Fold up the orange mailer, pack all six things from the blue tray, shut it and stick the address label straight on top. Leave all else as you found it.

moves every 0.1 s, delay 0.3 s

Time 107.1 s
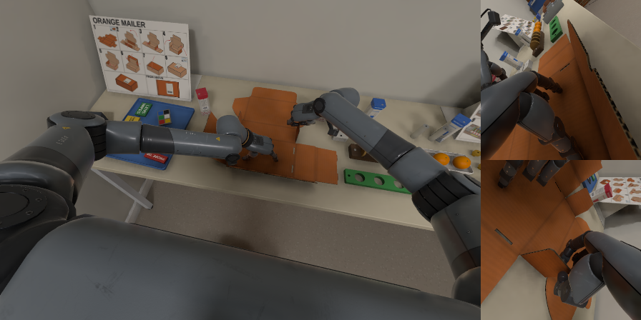C560 R561657381521592533405512527000t518541606i525557608m506543571r487541565e597588279 L522667348506599514400506497075t516519618i529397624m506456575r487460567e421584312

R496495479499501500500m500500497r500500497
R495498477499502499500i499486491m500500497r500500497
R493502477500504499500m500500497r500500497
R491505477500506499500
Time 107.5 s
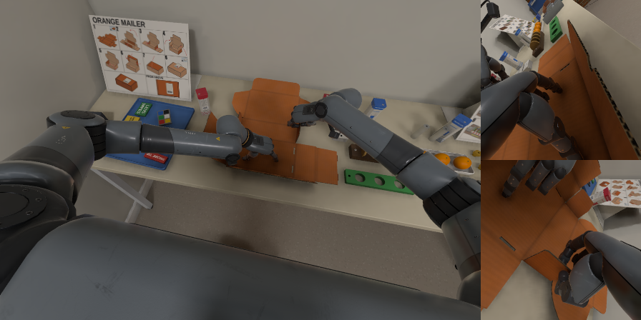C560 R560654375521592534405512528000t516542606i525557609m506544567r487541561e603588274 L522667348506599514400506498075t516519618i529397624m506456575r487460567e421583311

R489508477500507499500m500501498r500501498
R488511477500508499500
R487514479501509499500
R488517480501508499500t504511494r500501499
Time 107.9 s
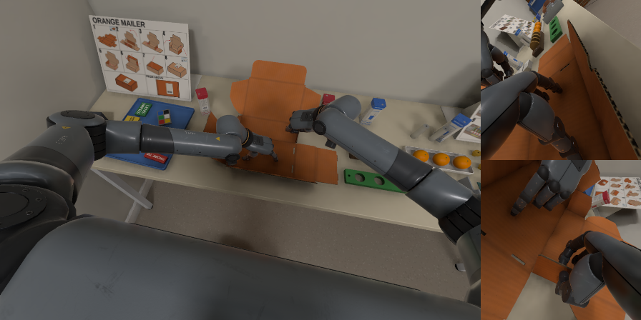C560 R557653367525591534408512536000t516542606i525557609m506544564r487541558e607591266 L522667348506599514400506497075t516519618i529397624m506456575r487460567e421583312

R488519482500506500500 L493517501
R490517486500504500500
R494512493
hold
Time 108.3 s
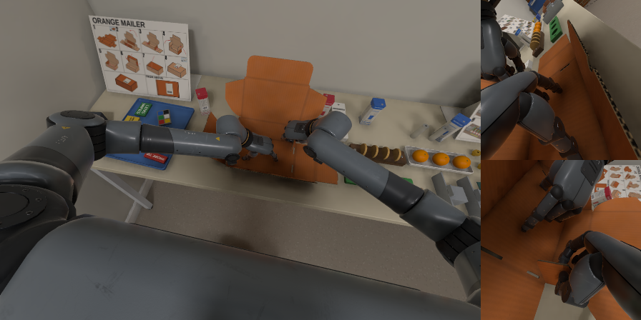C560 R553657358530590533413512548000t517541606i525557609m506544564r486542557e605597259 L522667348506599514400506497075t516519617i529397624m506456575r487460567e421583312

R496505501
R497505501498500500500
R497505501
hold
